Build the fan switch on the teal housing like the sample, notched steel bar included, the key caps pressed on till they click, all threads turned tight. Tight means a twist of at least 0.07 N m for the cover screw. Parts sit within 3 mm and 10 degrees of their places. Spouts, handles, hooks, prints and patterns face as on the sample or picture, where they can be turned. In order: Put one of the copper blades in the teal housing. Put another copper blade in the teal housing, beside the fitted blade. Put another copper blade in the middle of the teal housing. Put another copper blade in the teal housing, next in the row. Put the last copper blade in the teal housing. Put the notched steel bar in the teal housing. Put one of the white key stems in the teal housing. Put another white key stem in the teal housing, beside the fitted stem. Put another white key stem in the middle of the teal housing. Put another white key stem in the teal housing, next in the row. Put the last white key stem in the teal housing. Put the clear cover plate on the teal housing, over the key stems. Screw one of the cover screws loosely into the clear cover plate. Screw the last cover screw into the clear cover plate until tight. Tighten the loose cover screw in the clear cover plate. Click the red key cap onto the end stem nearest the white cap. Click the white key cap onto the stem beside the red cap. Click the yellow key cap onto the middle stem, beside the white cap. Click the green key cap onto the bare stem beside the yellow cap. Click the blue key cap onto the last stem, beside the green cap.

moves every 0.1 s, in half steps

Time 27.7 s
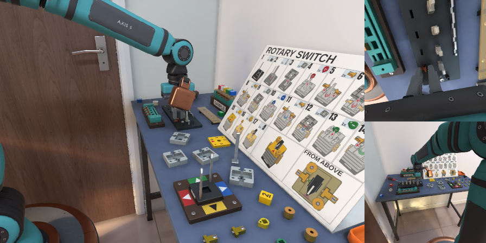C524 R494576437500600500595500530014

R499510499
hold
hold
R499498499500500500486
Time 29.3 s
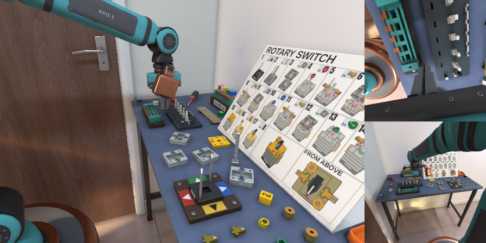C524 R480567440500600500595500530003

R416512513
R440520508
R466518504
hold
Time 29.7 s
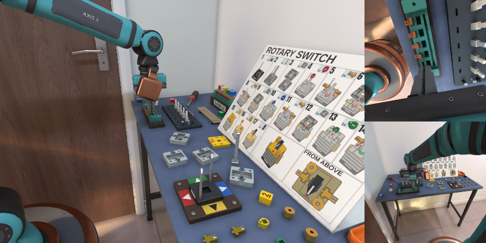C524 R469570442500600500595500530003

hold
hold
hold
R500506500
R500514500
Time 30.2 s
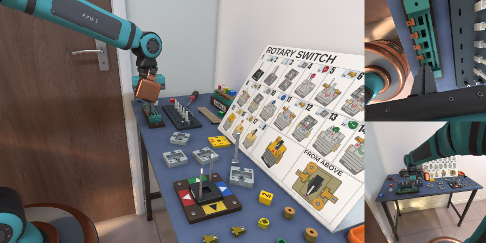C524 R468571442500600500595500530003

R500526500
R499530499
R497524497
R499520499
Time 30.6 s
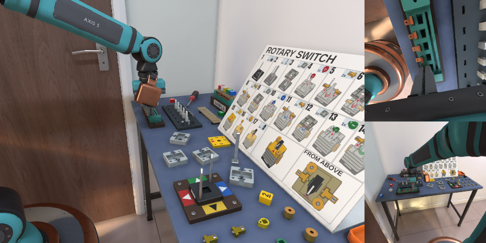C524 R468574442500600500595500530003

hold
hold
hold
R499504499500498500511
hold
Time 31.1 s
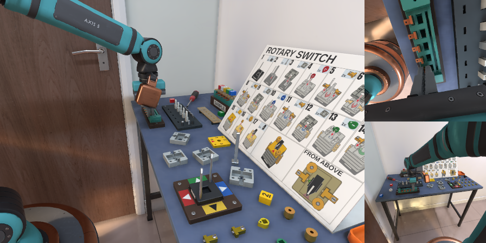C524 R468575442500600500595500531013

hold
hold
R499498499
R499482499
R501462501
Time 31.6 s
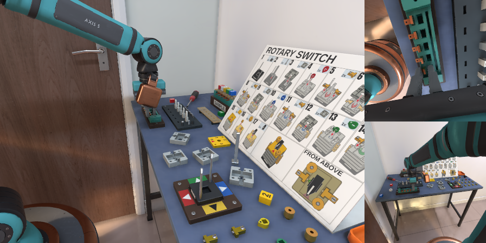C524 R468574442500600500595500531014

R522444510
R547438523
R577452536
R598472547
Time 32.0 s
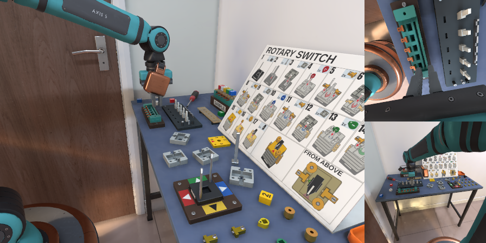C524 R477565446500600500595500531014

R610488552
R617498554
R616504552501502499500
R609512550
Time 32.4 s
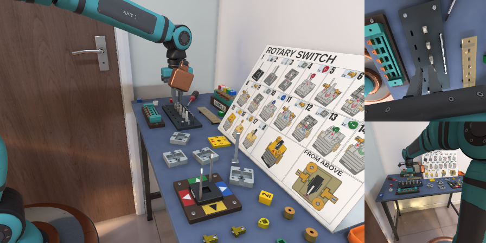C524 R496565455500600500595500531014

R583526539
R554534524
R525528510
hold
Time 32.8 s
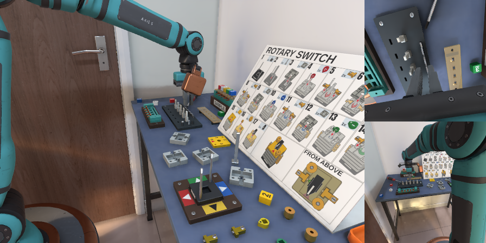C524 R505571459500600500595500530014

hold
hold
hold
R500516500
R500534500
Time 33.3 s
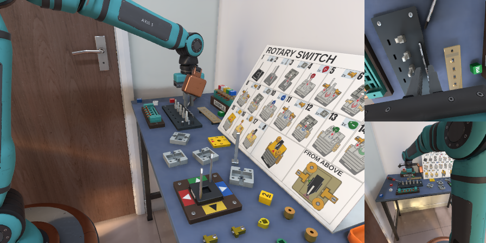C524 R505572460500600500595500530014

R500542500
R499534499
R497522497
R497510497
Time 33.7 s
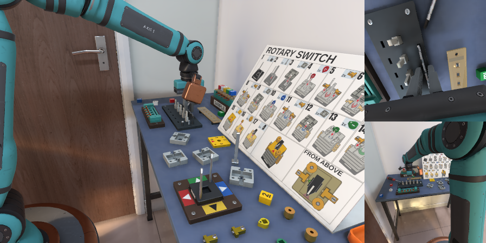C524 R505578460500600500595500530014

hold
hold
R499498499500500500486
hold
